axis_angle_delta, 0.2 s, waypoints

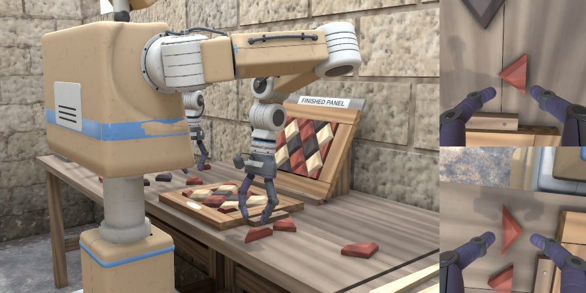R 243 -210 137, -17 -1 -98, -7 100 0, 46, tips 0 -31 146, 0 31 147. L 387 304 138, 0 1 -100, 99 10 0, 44, tips 0 31 146, 0 -30 147. Base. Camera -424 -1027 487, 56 81 -17, 82 -57 -1

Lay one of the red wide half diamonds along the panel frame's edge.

right position: 0.0 0.0 0.0; gripper: 4.6; index: 0.0 0.0 0.0
left position: -0.2 1.1 -0.3; rotation: -0.09 0.07 -0.99 2.6; index: 0.0 0.0 0.0
base: 0.0 0.0 0.0
